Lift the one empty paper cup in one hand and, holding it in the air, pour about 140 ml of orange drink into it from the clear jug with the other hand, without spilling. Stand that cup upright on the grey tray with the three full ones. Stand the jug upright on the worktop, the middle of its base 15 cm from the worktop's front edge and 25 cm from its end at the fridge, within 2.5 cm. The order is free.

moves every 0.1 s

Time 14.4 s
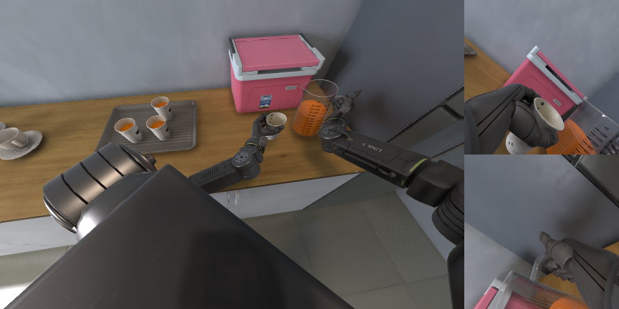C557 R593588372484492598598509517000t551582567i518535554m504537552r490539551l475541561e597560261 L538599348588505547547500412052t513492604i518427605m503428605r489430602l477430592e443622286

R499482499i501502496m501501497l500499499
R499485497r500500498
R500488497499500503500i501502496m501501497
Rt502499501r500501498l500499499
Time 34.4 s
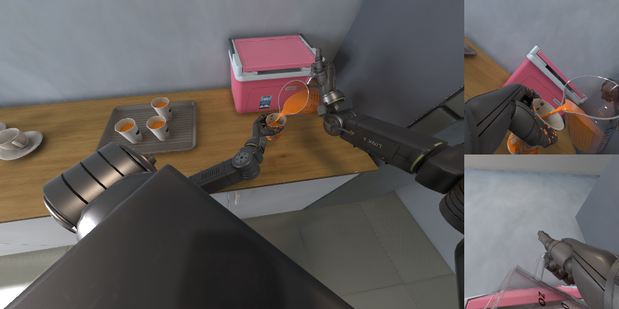C557 R556566372433513573535418546000t554581566i518533550m504534546r489536544l475539548e595554263 L538599348588505547547500412051t512492605i517428605m503429605r490431602l477431591e443622286

hold
R499496497
hold
R499496497500500498500
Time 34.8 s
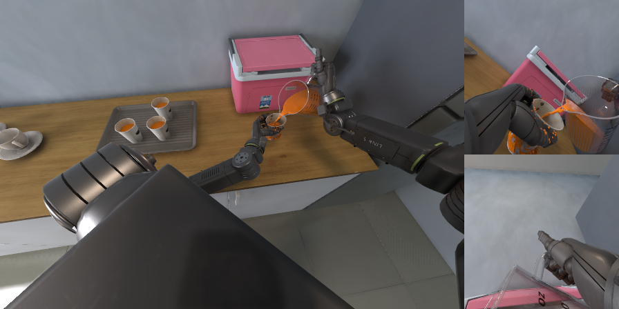C557 R556565372433513573535418546000t554581566i518533550m504534546r489536544l475539548e595554263 L538599348588505547547500412051t512492605i517428605m503429605r490431602l477431591e443622286

hold
hold
hold
R500498498
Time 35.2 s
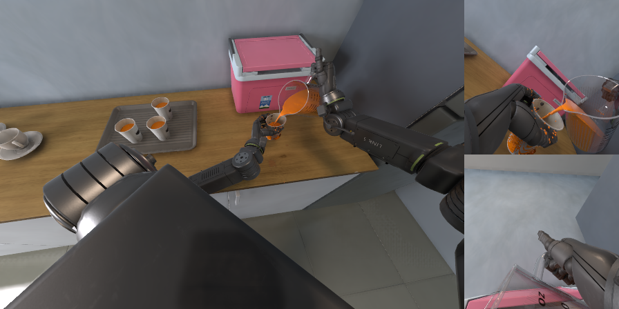C557 R556565372433512573535418545000t554581566i518533550m504534546r489536544l475539548e595554263 L538599348588505547547500412051t512492605i517428605m503429605r490431602l477431591e443622286

R503502500497500502500
R507506502494500506500
R510510504492500510500
R511511505491500511500
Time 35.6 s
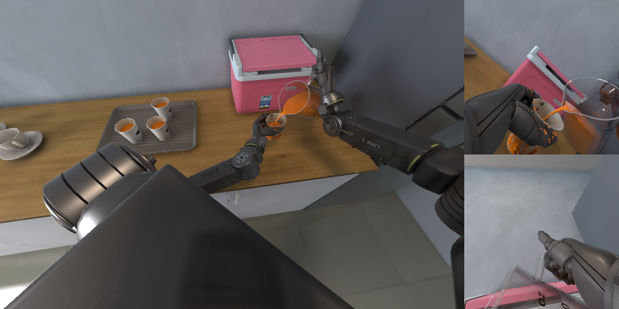C557 R558568373432511573540423549000t554581566i518533550m504534546r489536544l475539548e594556264 L538599348588505547547500412051t512492605i517428605m503429605r490431602l477431591e443622286

R511512505491500512500
R510511504491501512500
R509510503491501512500
R508509503492500511500
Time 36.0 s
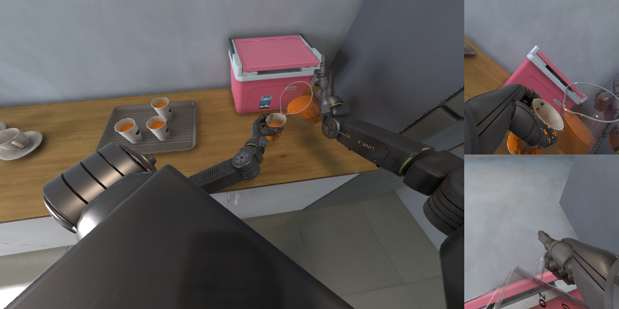C557 R561572376431507572552435556000t554581566i518533550m504534546r489536544l475539548e593559264 L538599348588505547547500412051t512492605i517428605m503429605r490431602l477431591e443622285

R506505501494500507500
hold
hold
hold
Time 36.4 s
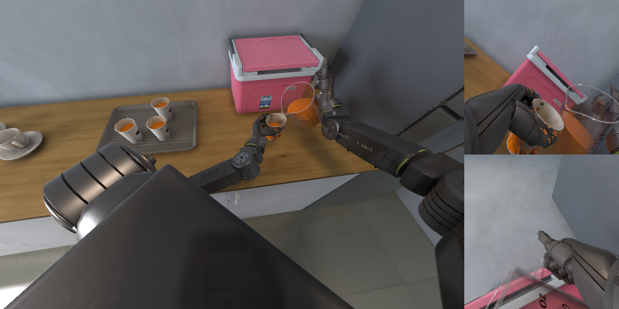C557 R563574376430505572556442559000t554581566i518533550m504534546r489536544l475539548e592560264 L538599348588505547547500412051t512492605i517428605m503429605r490431602l477431591e443622285

hold
hold
hold
Lr500501500l500501500
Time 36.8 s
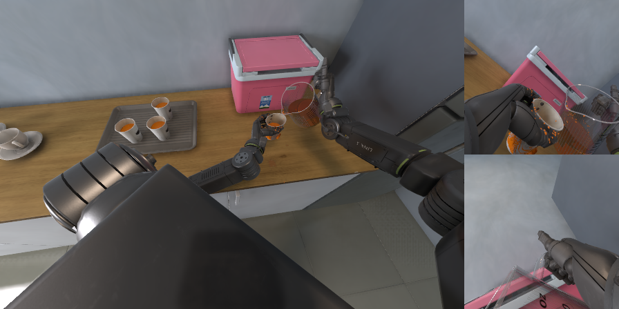C557 R563574376430505572556442559000t554581566i518533550m504534546r489536544l475539548e593560264 L538599348588505547547500412051t511492605i517428605m503429605r490430602l477431591e443622286

hold
hold
hold
hold
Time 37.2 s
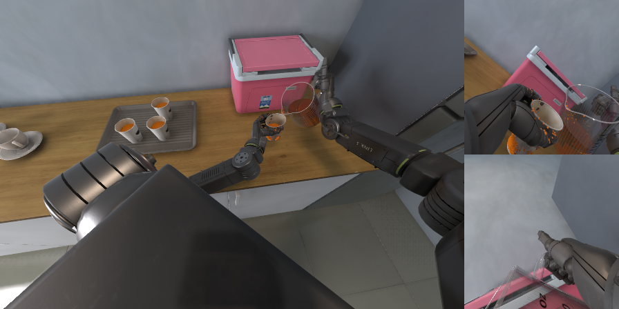C557 R563574376430505572556442559000t554581566i518533550m504534546r489536544l475539548e593560264 L538599348588505547547500412051t511492605i517427605m503429605r490431602l477432591e443622286

hold
hold
hold
hold
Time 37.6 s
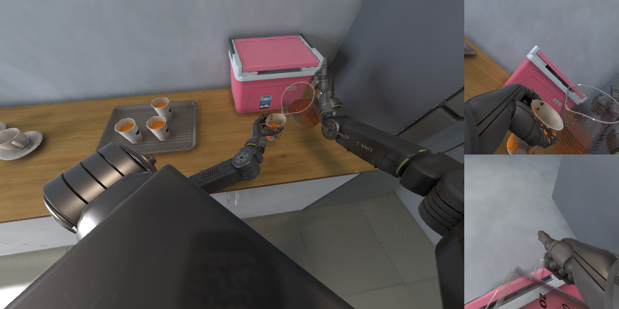C557 R563574376430505572556442559000t554581566i518533550m504534546r489536544l475539548e593560264 L538599348588505547547500412051t511492605i517427605m503429605r490431602l477432591e443622286

hold
hold
hold
hold
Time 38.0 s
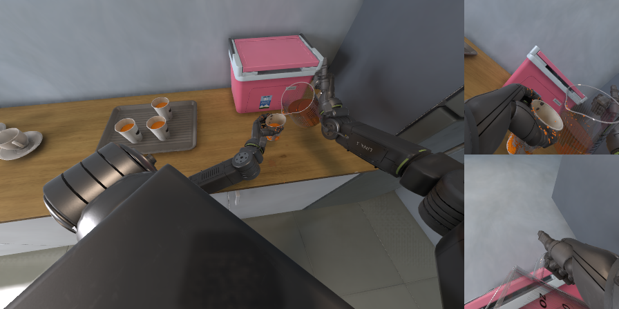C557 R563574376430505572556442559000t554581566i518533550m504534546r489536544l475539548e593560264 L538599348588505547547500412051t511492605i517427605m503429605r490431602l477432591e443622286

hold
hold
hold
hold
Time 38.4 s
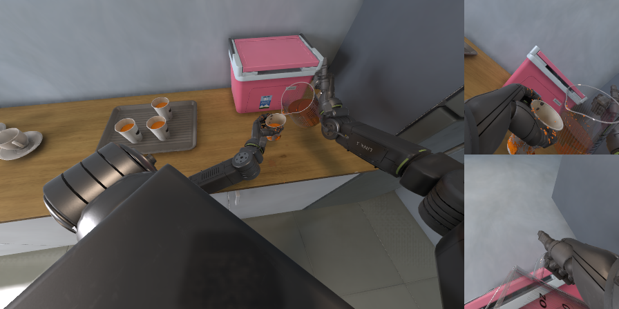C557 R563574376430505572556442559000t554581566i518533550m504534546r489536544l475539548e593560264 L538599348588505547547500412051t511492605i517427605m503429605r490430602l477432591e443622286

hold
hold
hold
hold
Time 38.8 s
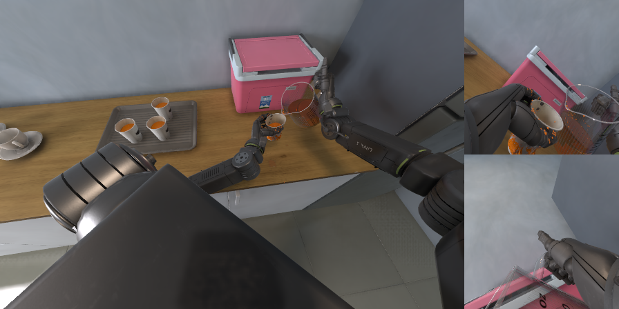C557 R563574376430505572556442559000t554581566i518533550m504534546r489536544l475539548e593560264 L538599348588505547547500412051t511492605i517427605m503429605r490430602l477432591e443622286

hold
hold
hold
hold
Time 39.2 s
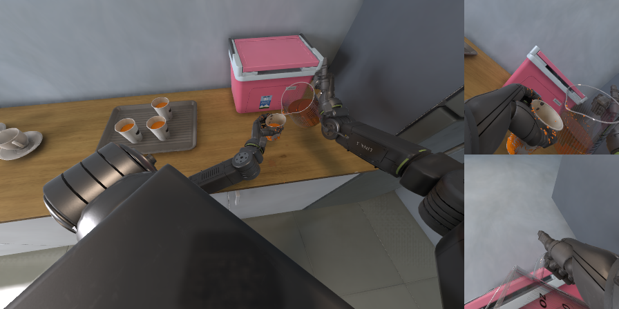C557 R563574376430505572556442559000t554581566i518533550m504534546r489536544l475539548e593560264 L538599348588505547547500412051t511492605i517427605m503429605r490430602l477432591e443622286

R502498500498500501500
R505498502497500503500
R508499503496500504500 L497498500501499500500
R510499502495501505500 L495498501501497500500
